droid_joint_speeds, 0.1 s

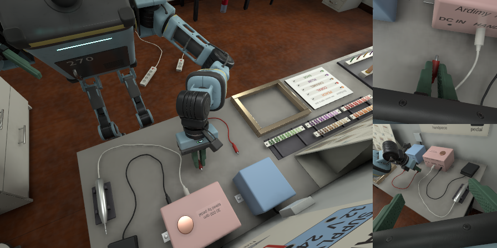R joints 104 46 -23 142 -103 89 43, 433 -144 313, 67 58 -46, 64 -77 -3, 110. L joints 99 34 -54 95 -127 94 42, 642 205 49, 40 -4 -92, -8 -100 1, 11. Torso joints 293. Base. Camera 808 72 595, -48 24 -84, 41 91 2

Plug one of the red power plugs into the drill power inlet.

[0.00, 0.00, 0.00, 0.00, 0.00, 0.00, 0.00, 0.00, 0.15, -0.33, -0.07, -0.55, -0.15, -0.04, 0.09, 1.00, 0.000, 0.000, 0.000, 0.00]
